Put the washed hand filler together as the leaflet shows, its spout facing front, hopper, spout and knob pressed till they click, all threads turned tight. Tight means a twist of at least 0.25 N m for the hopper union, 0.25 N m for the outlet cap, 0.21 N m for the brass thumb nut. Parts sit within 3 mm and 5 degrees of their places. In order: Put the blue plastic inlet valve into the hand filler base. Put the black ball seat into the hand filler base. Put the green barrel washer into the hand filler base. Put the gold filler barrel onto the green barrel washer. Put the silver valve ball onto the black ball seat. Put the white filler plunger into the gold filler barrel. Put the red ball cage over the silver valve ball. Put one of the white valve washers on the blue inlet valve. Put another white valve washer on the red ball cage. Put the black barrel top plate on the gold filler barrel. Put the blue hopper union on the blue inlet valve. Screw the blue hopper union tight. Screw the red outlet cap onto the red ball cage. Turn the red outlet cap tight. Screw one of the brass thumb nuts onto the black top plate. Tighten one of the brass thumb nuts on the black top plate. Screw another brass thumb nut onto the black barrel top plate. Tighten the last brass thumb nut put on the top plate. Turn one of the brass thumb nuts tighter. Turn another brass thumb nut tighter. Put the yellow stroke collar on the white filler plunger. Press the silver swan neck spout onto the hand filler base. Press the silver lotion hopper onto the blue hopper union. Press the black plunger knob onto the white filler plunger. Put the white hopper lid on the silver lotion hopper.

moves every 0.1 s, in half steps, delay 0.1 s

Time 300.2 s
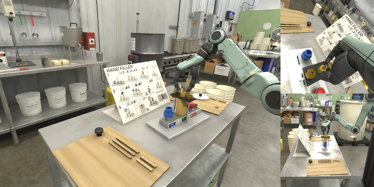C522 R557564435499600499402499518018t519530648i521582649m508552588r487549578e617547364

Ri499501500
Rt500495501i500507502m499500506
Rt499482503i500520503m499506527
Rt500468501i507532501m498533551
Rt500465498i510532498m498562551
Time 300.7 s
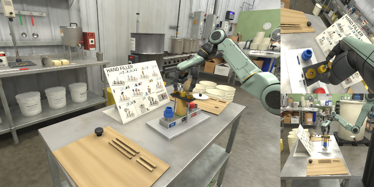C522 R557565435499600499402499518039t519518651i521598652m508554609r487549580e617547364

Rt501475496i507521496m499557529
Ri504509498m503539507
Rt500496499m503518500
hold
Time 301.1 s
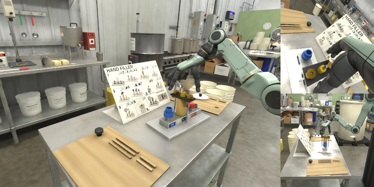C522 R557565435499600499402499518115t520488647i530623650m507620650r487549580e617547365

hold
R500480500t500506502i500498501m500498500
R500460500500502500500t500510501i500495501m500494500
R497444511500508500500t500511501i500492500m500491500
